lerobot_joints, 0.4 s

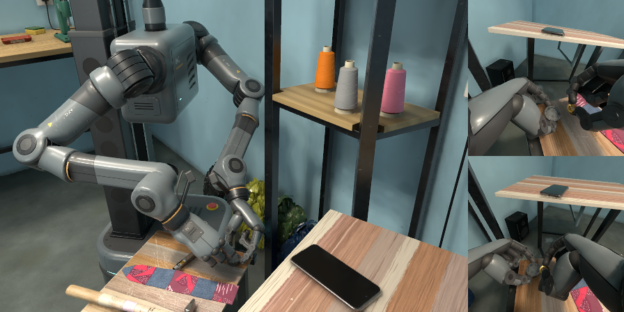R joints -53 32 21 137 45 -47 45, 320 -427 516, 23 45 -86, 78 -62 -11, 0, tips 17 32 108, 25 55 110, 6 44 69, -13 41 61. L joints 63 -10 -101 70 10 -37 135, 350 -392 481, -27 -62 -74, -95 30 9, 16, tips 17 -23 124, 25 -67 125, 6 -44 67, -13 -41 60. Torso joints 327. Camera 504 -1106 1131, -19 87 -46, 98 19 -4
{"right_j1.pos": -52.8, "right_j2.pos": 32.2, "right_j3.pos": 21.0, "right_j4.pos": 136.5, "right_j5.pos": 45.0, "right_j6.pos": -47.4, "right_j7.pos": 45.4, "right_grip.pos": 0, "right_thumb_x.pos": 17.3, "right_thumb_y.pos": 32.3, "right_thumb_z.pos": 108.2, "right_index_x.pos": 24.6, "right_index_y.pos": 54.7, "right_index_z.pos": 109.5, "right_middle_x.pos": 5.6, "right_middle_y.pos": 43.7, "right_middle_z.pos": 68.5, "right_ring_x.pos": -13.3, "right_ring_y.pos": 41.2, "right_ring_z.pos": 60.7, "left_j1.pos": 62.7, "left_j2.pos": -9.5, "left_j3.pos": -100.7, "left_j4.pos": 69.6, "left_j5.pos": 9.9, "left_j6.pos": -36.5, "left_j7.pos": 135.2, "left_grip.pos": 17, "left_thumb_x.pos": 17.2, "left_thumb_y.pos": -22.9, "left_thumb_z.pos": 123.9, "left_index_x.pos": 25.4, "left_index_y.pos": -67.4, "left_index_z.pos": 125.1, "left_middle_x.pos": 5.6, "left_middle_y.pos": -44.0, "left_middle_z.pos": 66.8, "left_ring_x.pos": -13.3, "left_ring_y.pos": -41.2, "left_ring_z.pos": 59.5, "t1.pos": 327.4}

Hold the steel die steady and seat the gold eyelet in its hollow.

{"right_j1.pos": -49.3, "right_j2.pos": 31.0, "right_j3.pos": 16.5, "right_j4.pos": 134.8, "right_j5.pos": 39.6, "right_j6.pos": -47.7, "right_j7.pos": 47.3, "right_grip.pos": 0, "right_thumb_x.pos": 17.8, "right_thumb_y.pos": 36.3, "right_thumb_z.pos": 106.4, "right_index_x.pos": 24.6, "right_index_y.pos": 51.2, "right_index_z.pos": 107.4, "right_middle_x.pos": 5.6, "right_middle_y.pos": 43.7, "right_middle_z.pos": 67.9, "right_ring_x.pos": -13.3, "right_ring_y.pos": 41.2, "right_ring_z.pos": 60.8, "left_j1.pos": 62.6, "left_j2.pos": -9.6, "left_j3.pos": -100.7, "left_j4.pos": 69.4, "left_j5.pos": 9.8, "left_j6.pos": -36.5, "left_j7.pos": 135.2, "left_grip.pos": 1, "left_thumb_x.pos": 17.9, "left_thumb_y.pos": -29.1, "left_thumb_z.pos": 122.9, "left_index_x.pos": 24.4, "left_index_y.pos": -61.1, "left_index_z.pos": 124.0, "left_middle_x.pos": 5.6, "left_middle_y.pos": -44.0, "left_middle_z.pos": 66.7, "left_ring_x.pos": -13.2, "left_ring_y.pos": -41.3, "left_ring_z.pos": 59.4, "t1.pos": 327.3}
